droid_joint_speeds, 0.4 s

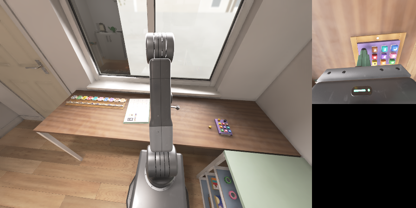R joints -8 44 108 0 27 98, 451 -14 51, 0 0 -100, -100 0 0, 0. Torso joints 435. Base. Camera -89 8 739, 71 7 -70, 10 -100 0

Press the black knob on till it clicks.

[0.00, -0.03, 0.00, 0.00, 0.03, 0.00, 1.00, -0.002, 0.000, 0.000, 0.000]
